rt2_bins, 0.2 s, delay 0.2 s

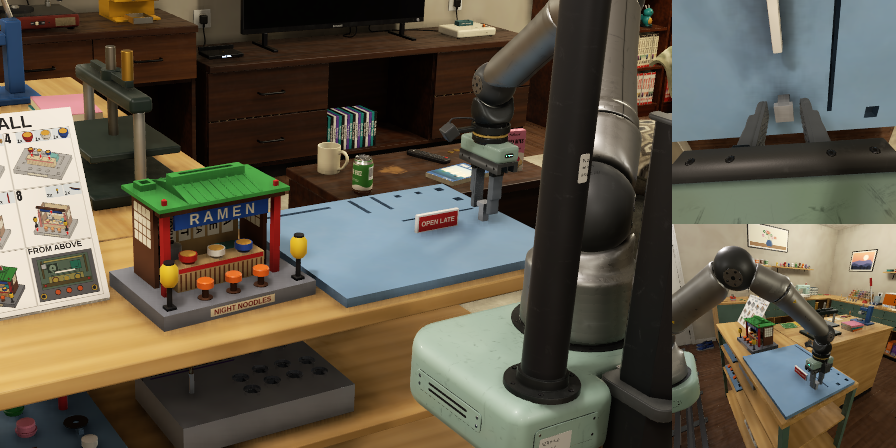R 561 -264 47, 0 0 -100, 100 -1 0, 35. Base. Camera -898 950 701, 80 -49 -35, -51 -86 4

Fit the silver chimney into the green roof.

0 128 128 127 128 128 128 173 128 128 128
